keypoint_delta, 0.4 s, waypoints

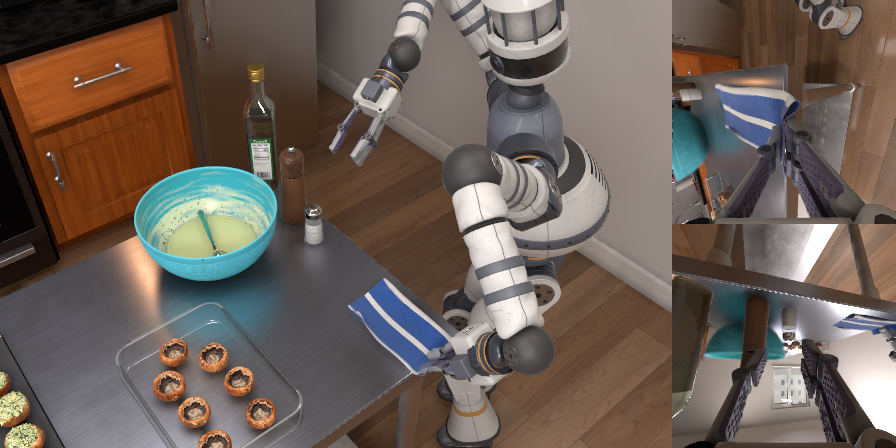R 24 818 1133, -50 53 -68, 81 0 -59, 44. L 171 946 716, -41 75 51, 47 66 -59, 2. Camera 961, 0 67 74, 100 0 0

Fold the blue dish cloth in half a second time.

R501500500499499499499500499 L500500500498498502503504497
